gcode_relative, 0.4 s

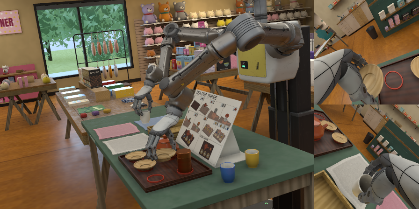R 592 -357 155, 1 0 -100, 95 32 1, 49, tips 13 16 134, 25 79 135, 7 83 135, -11 76 131. L 735 240 135, 2 0 -100, -96 -27 -2, 93, tips 9 6 133, 25 -104 135, 6 -104 136, -11 -100 131. Base. Camera 1152 1383 593, -34 -92 -21, -92 37 -11

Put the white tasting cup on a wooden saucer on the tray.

T1 G91 G1 X-0.1 Y-0.3 Z-0.1 A0.0 B0.0 C0.0 S34.2
T1 M100 (thumb) 0.0 0.9 0.5
T2 G91 G1 X17.0 Y-44.8 Z-30.1 A0.0 B-0.4 C-2.4 S78.5
T2 M100 (thumb) -1.0 0.1 0.0
